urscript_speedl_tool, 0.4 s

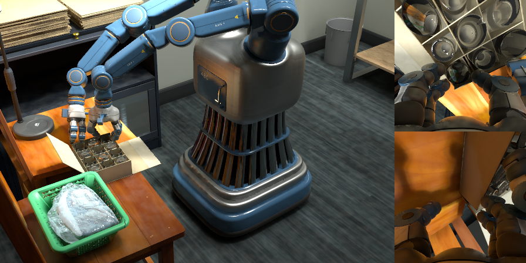R -452 1021 1470, -2 76 -65, 42 -58 -70, 60, tips 0 -42 116, 15 41 117, -15 40 117. L -337 1001 1461, -4 100 -8, -100 -5 -5, 38, tips 0 30 116, 16 -32 118, -16 -29 117. Camera 1523, 0 56 83, 100 0 0

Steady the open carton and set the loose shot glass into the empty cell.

speedl(in_tool([0.000, 0.000, 0.000, 0.00, 0.00, 0.00]), a=5) # right
rq_move(124) # right
set_thumb([0.000, 0.000, 0.000]) # right
set_index([0.000, 0.000, 0.000]) # right
set_middle([0.000, 0.000, 0.000]) # right
speedl(in_tool([0.002, 0.002, -0.032, 0.00, 0.00, 0.00]), a=5) # left
rq_move(147) # left
set_thumb([0.000, 0.024, 0.000]) # left
set_index([0.000, -0.015, 0.000]) # left
set_middle([0.000, -0.021, 0.000]) # left
